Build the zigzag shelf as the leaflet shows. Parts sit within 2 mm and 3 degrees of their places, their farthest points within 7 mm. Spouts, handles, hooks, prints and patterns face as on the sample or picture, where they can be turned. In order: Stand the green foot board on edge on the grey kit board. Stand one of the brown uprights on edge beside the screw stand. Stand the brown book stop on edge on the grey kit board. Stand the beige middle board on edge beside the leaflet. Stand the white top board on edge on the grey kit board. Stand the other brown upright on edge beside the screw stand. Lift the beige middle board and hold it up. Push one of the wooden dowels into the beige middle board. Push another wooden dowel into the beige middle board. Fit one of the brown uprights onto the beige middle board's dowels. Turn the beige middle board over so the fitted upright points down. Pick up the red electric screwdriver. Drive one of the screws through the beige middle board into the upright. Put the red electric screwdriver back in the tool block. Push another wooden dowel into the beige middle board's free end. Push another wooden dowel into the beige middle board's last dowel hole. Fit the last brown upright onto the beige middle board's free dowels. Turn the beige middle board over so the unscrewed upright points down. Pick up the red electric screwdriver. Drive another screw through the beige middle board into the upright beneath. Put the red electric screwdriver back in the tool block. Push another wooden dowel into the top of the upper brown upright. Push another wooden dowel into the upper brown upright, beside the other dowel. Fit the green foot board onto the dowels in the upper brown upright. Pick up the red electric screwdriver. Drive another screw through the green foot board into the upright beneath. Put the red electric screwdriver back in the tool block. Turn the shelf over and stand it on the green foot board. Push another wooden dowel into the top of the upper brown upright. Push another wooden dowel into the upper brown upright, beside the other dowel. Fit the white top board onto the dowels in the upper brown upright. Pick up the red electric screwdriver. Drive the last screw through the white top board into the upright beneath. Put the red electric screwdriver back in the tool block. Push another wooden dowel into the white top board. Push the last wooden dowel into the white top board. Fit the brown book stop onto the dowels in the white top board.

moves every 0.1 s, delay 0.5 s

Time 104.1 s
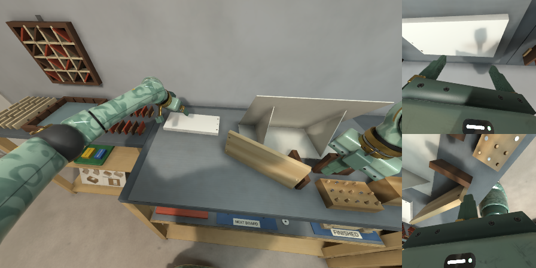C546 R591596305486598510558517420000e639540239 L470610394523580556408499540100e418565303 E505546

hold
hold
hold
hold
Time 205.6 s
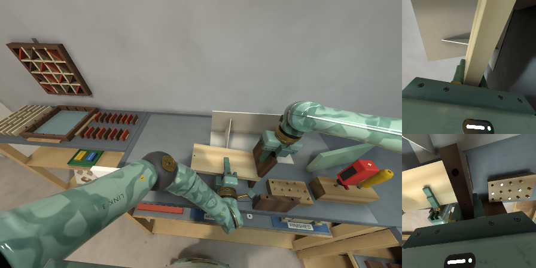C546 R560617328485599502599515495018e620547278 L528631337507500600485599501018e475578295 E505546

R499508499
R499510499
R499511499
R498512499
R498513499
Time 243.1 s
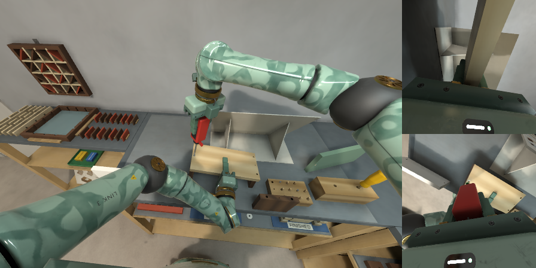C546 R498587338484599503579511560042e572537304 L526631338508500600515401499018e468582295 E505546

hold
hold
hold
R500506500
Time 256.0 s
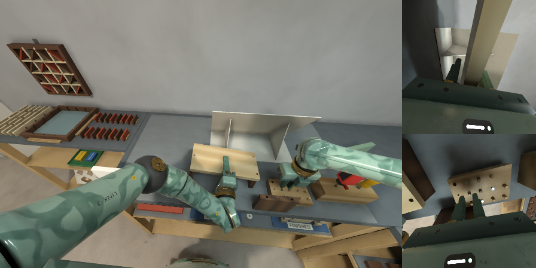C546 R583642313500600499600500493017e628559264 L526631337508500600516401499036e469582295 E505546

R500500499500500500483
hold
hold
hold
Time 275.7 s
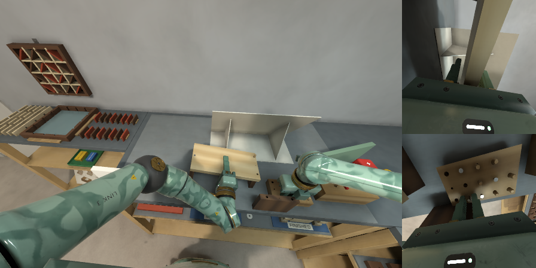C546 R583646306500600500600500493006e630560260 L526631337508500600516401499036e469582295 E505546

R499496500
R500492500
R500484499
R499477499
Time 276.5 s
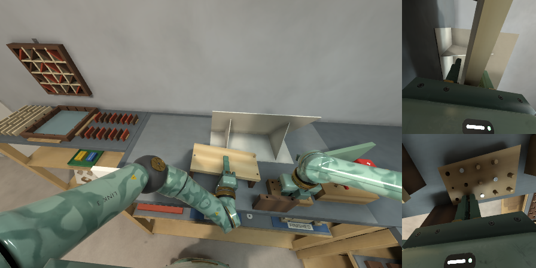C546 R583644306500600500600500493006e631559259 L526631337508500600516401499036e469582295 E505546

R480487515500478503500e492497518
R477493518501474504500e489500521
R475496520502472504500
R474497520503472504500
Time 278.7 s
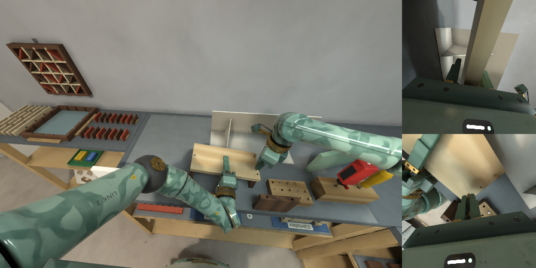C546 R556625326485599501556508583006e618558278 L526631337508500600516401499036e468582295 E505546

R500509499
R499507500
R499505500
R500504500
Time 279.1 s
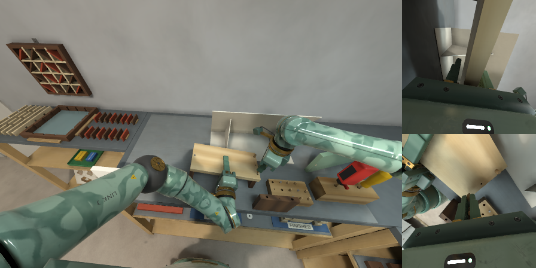C546 R558627323485599501556508583006e620559276 L526631337508500600516401499036e468582295 E505546

hold
hold
hold
R500499500
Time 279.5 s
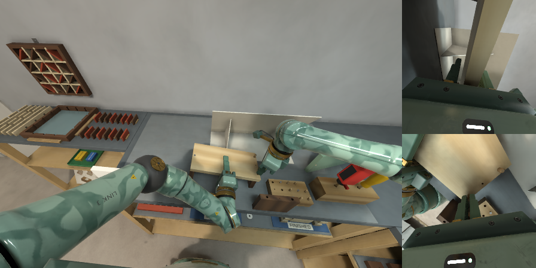C546 R558630323485599501556508583006e620561275 L526631337508500600516401499036e468582295 E505546

hold
hold
hold
R499499500500500500511
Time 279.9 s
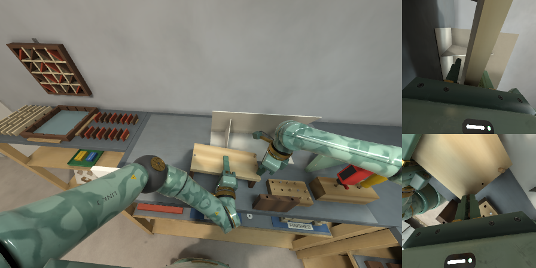C546 R558631323485599501556508583006e620561275 L526631337508500600516401499036e468582295 E505546

hold
hold
hold
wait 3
R501494499
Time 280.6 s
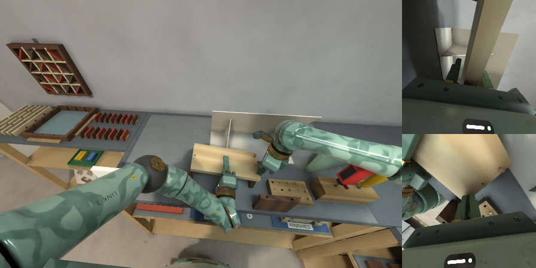C546 R558631323485599501556508583006e620561275 L526631337508500600516401499036e468582295 E505546

R502486499500500500483
R502486499
R501493499
hold
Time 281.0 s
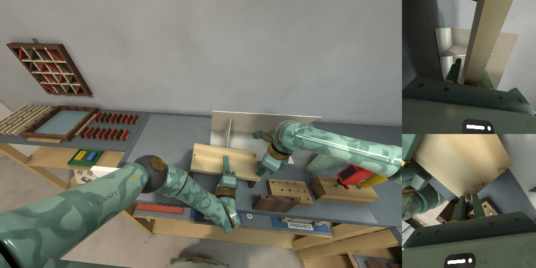C546 R558631323485599501556508583017e620561276 L526631337508500600516401499036e468582295 E505546

hold
hold
hold
hold
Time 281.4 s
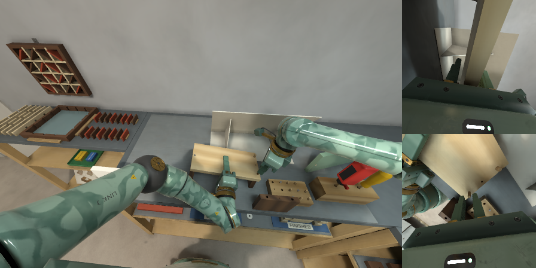C546 R558626323485599501556508583017e621559275 L526631337508500600516401499036e468582295 E505546

hold
R500502500
R499504500
R498507499
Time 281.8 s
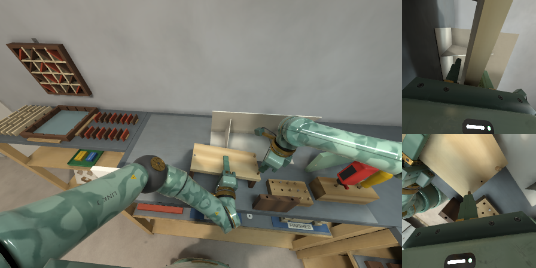C546 R558626323485599501556508583000e621559275 L526631337508500600516401499036e468582295 E505546

R498508499
R499509500
R499510500
R499510499
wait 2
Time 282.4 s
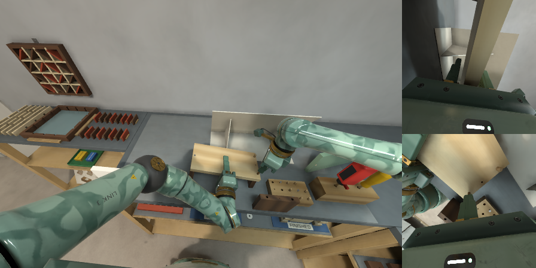C546 R558628323485599501556508583000e620560275 L526631337508500600516401499036e468582295 E505546

hold
hold
hold
R499503500
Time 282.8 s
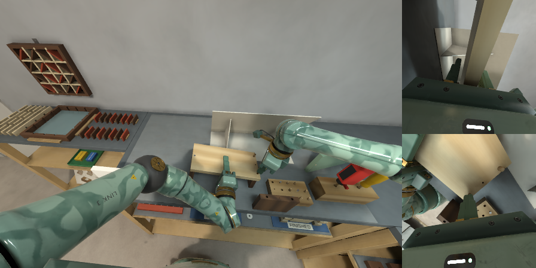C546 R558630324485599501556508583000e620560276 L526631338508500600516401499036e469582295 E505546

R500499500
R503490496500498499500
R507481491500495499512
R512477482501490497500
R516480475502485496539
R519488469501481494500
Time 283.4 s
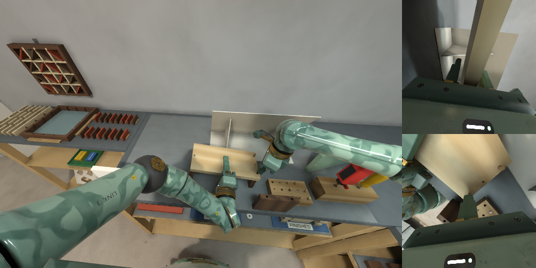C546 R558629323485599501556508583000e620560276 L526631337508500600516401499036e468582295 E505546

R520495466501478493500
R520501466501478493500
R518505469500480494500
R514506477500486496500
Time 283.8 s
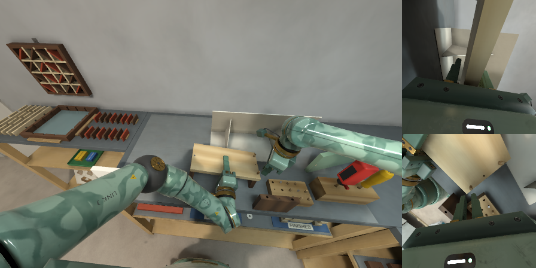C546 R562622318488599501547505588026e625555270 L526630337508500600516401499036e468582295 E505546

R509505485499491497500
R504503492
hold
hold
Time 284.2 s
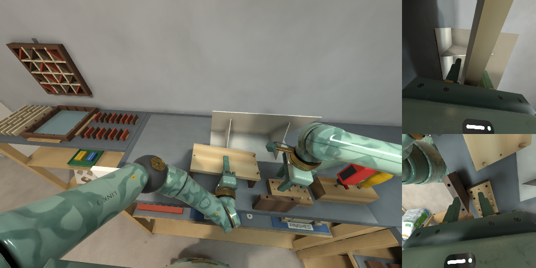C546 R570621305497600501518500598042e631553261 L526631337508500600516401499036e468582295 E505546

hold
hold
hold
hold
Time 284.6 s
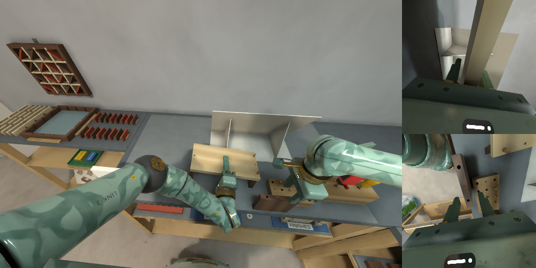C546 R574622299500600500507500600042e633553258 L526631337508500600516401499036e468582295 E505546

R500504499
R500509498
R500516497501499501500
R499522496
R500526497
R500528499
R500526500
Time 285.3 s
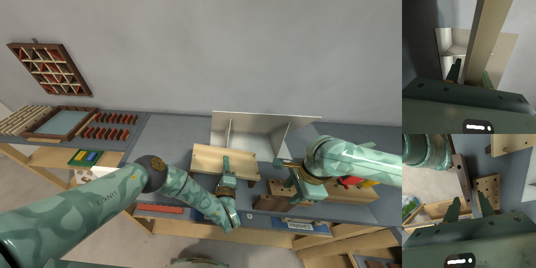C546 R574624299501600500507500600042e632554258 L526631337508500600516401499036e468582295 E505546

R500522500500500500486
R500515500
R500508500
R500503500
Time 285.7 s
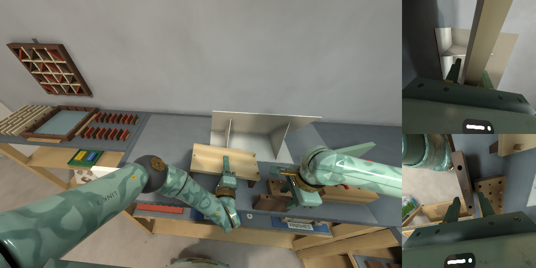C546 R574633298500600500506500600042e631559258 L526631337508500600516401499036e468582295 E505546

hold
hold
R500500500500500500472
hold
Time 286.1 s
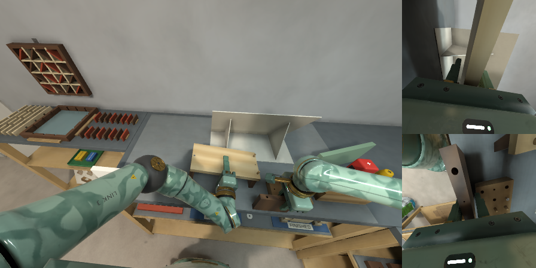C546 R574642298499600500506500600028e630562258 L526631337508500600516401499036e468582295 E505546

hold
hold
R500498499
R500493499
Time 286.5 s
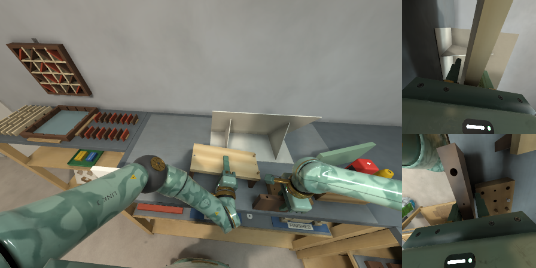C546 R574642298499600500506500600017e630562258 L526631337508500600516401499036e468582295 E505546

R499485500
R499476500
R499471499
R499474499
R500481499
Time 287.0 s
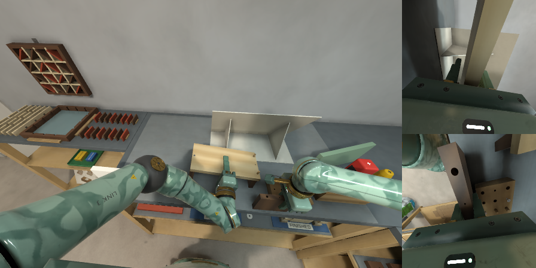C546 R574641298499600500506500600018e630562258 L526631337508500600516401499036e468582295 E505546

R500490500
R499496500
hold
hold
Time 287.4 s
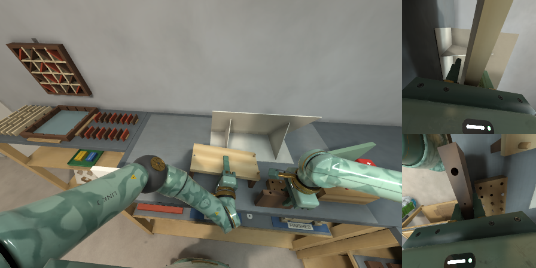C546 R574631298499600500506500600018e632558257 L526631337508500600516401499036e468582295 E505546

R502496500500504500500
R505491502500509500500
R509484503500515501500
R513479504500521502500
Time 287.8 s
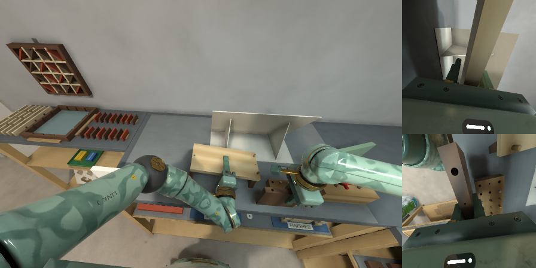C546 R574629298500600500506500600018e632556257 L526631337508500600516401499036e468582295 E505546

R515473504500526502500
R517467504500528502500
R515462504499529503500
R512461505498529504500
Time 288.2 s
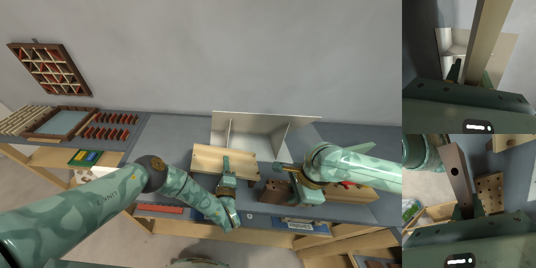C546 R576625299499600500518500598018e633554256 L526631337508500600516401499036e468582295 E505546

R504466509498529504500
R496474514498529504500
R487487521498529504500
R481500528497529504500e491499527
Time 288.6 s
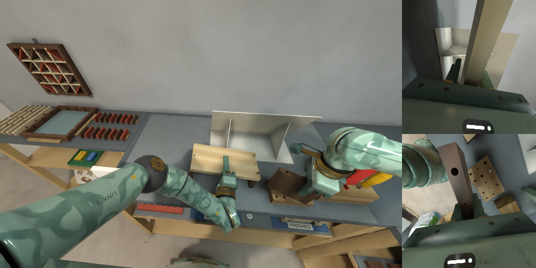C546 R583610301495600500560503580018e637548250 L526631337508500600516401499036e468582295 E505546

R478512533497529503500
R478518535497529503500
R480521533498527502500
R483520529498524501500
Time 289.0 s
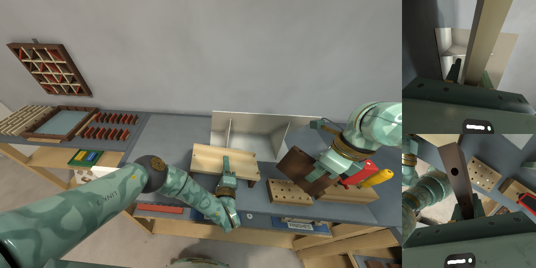C546 R580602308489599500588509547018e636544252 L526631337508500600516401499036e468582295 E505546

R487515521498518501500
R492509514499511501500
R496504506501505501500
R499501501501502500500
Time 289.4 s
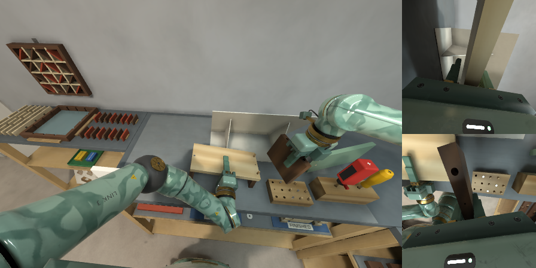C546 R573608321486599500598514512018e629547267 L526631337508500600516401499036e468582295 E505546

hold
hold
hold
hold
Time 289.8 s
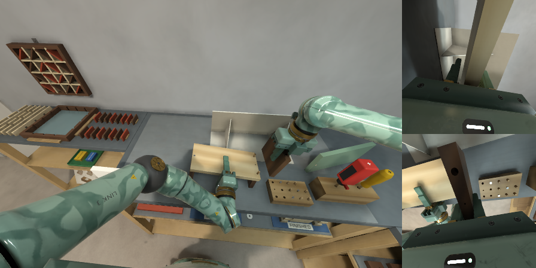C546 R569613327485599500599515493018e625549272 L526631337508500600516401499036e468582295 E505546

hold
R494499501
R488500502501499500500
R483500502
R483501502501499501500
R487503501
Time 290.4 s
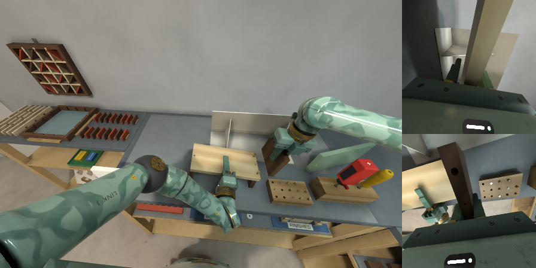C546 R568613327485599501599515493018e625549273 L526631337508500600516401499036e468582295 E505546

R493507500
R497507500
R498506500
R499505500
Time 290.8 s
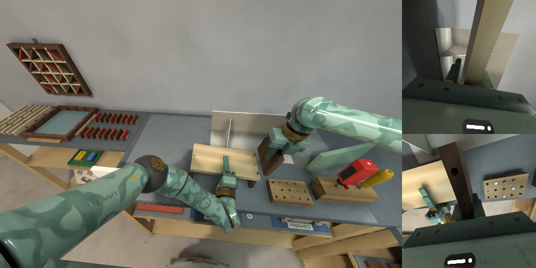C546 R562614328485599501599515495018e622550276 L526631337508500600516401499036e468582295 E505546

R499504500
hold
hold
hold
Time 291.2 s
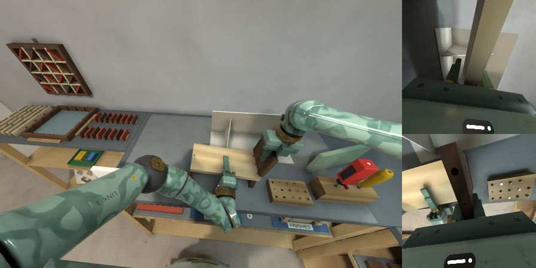C546 R560617328484599502599516495018e621551277 L526631337508500600516401499036e468582295 E505546

R500504500
R499506500
R499508500
R499510500
R499511500
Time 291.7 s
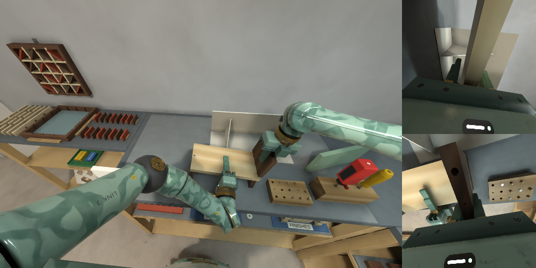C546 R560618328484599502599516495018e621552277 L526631337508500600516401499036e468582295 E505546

R498512500
R498513500
R498514500
hold
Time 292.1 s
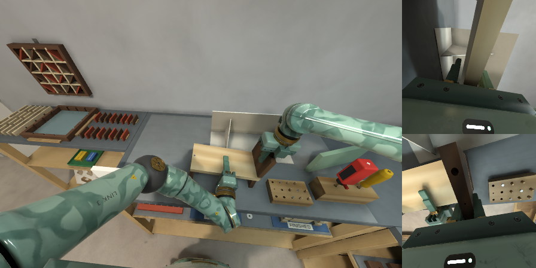C546 R560619329485599502599515495018e620553278 L526631338508500600516401499036e469582295 E505546

hold
hold
R499513500
R498515500
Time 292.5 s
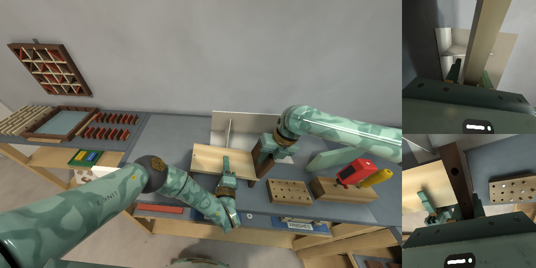C546 R560621329485599502599515495018e620554278 L526631338508500600516401499036e469582296 E505546

R498515500
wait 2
R498515499
R498516499
hold
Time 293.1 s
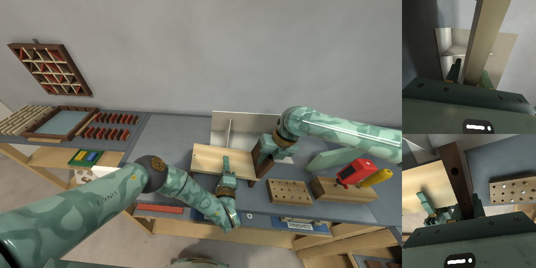C546 R560621329485599502599515495018e620554279 L527630338508500600516401499036e469582296 E505546

hold
R499512499
R499508499
R500503499
R500500499498499500522
R500499499
hold
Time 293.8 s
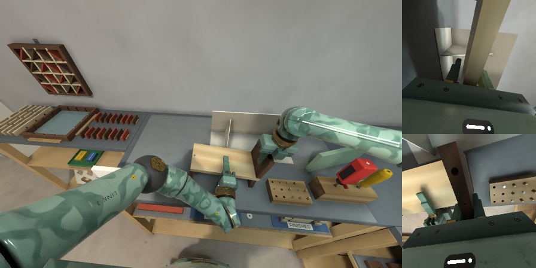C546 R560621329485599503599515495018e620554278 L527630338508500600516401499036e469582296 E505546

hold
R500498499
R501490499
R503479499
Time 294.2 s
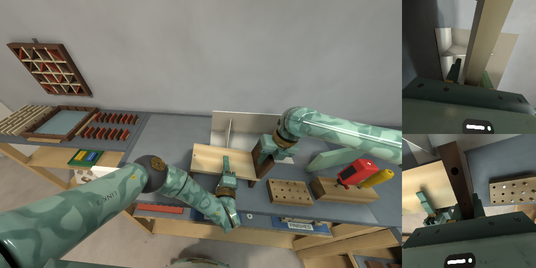C546 R560621328485599502599515495039e620554277 L526630337508500600516401499036e468582295 E505546

R505471499
R505468499
R504469499
R503474499
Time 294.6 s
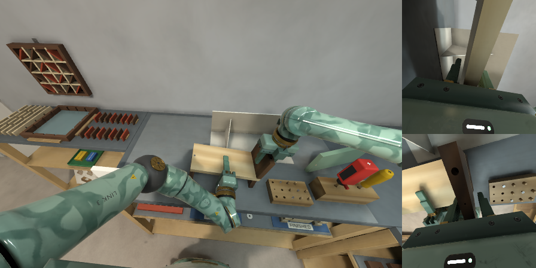C546 R560619328485599501599515495040e620553277 L526631337508500600516401499036e468582295 E505546

R502485499
R501495499
hold
hold
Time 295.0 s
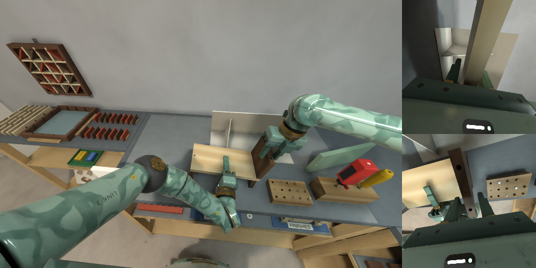C546 R562608328485599502599515495040e622547276 L526631337508500600516401499036e468582295 E505546

L500500500500500500464
hold
hold
hold
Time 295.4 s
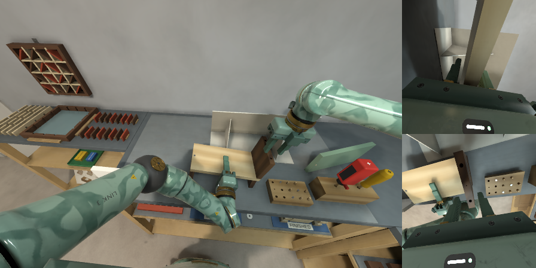C546 R563603328485599501599515495040e623545276 L526631337508500600516401499036e468582295 E505546

hold
hold
R505496498 L499496499
R513492497 L500491499500500500500e493500503
R524485494500501499500 L501480500500500497500e486501505
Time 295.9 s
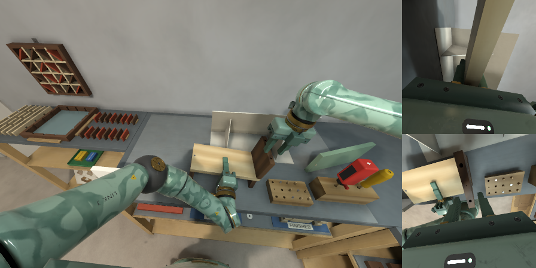C546 R563603328485599501599515495040e623545276 L527631337508500600515401499018e469582295 E505546

R534481491500501498505 L500470500500500491500e481501507
R543481489500500497500 L499459500500500485500e480497509
R548485488499500497520 L500452500500500480500e482493510
R552489488499501497500 L500448501500500477500e484492510
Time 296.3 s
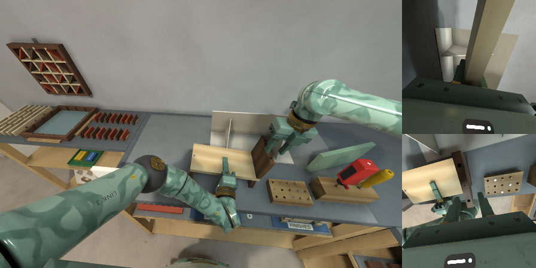C546 R566601327485599501599515495040e624544274 L527629337508502600515401500018e467582295 E505546

R554495488499501496500 L500449500500500475500e486493508
R554498488500501495500 L500452500500500475500e489495505
R554499487500501495500 L500458500500500475500e492497503
R555500487500501496500 L499470500500499475500e495501501
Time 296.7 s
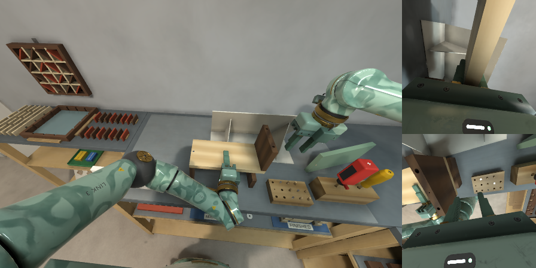C546 R585594323489599501599511494040e631540263 L526612338508502600491400503018e459581299 E505546

R555501488499500496500 L500480500500499475500
R550502489499500496500 L500490500499500475500
R544502490 L499496500499500475500
R532502492500501498500 L499499499499500475500
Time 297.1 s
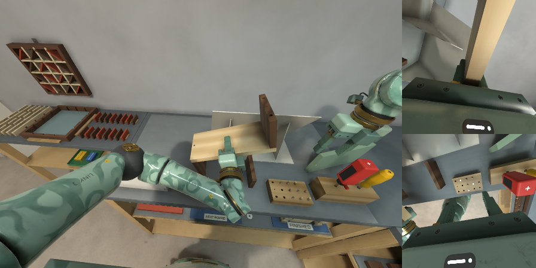C546 R606593319494600501600506493060e637540251 L526596338507501600459409504018e453579302 E505546

R520501494500501498500 L499498499499500475500
R509500497 L499498500499500476500
L499498500499500476500
R500499500 L499499500499500475500
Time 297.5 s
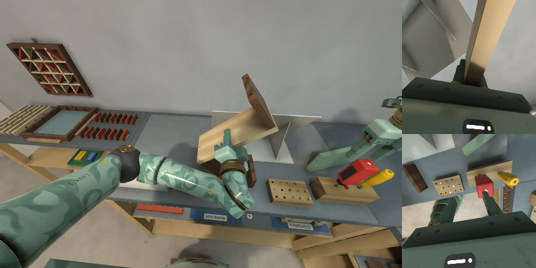C546 R627594315498600500600502493060e639540243 L526590338507501600427432505018e452582300 E505546

L500499499499500475500e499507494
L500498499499500476500
L500497499499500476500
L499499500499500476500
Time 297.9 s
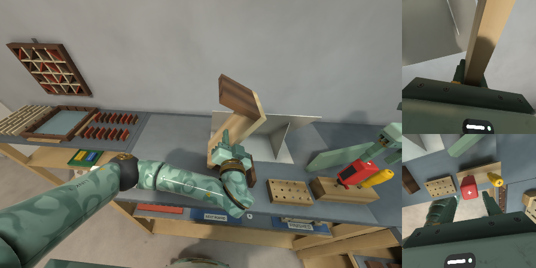C546 R633594314500600500600500492060e639540241 L526590339507500600407464506018e451587297 E505546

L499498500499500476500
L499498500499500476500
L499498499499500475500
L499499499499500475500e500507494
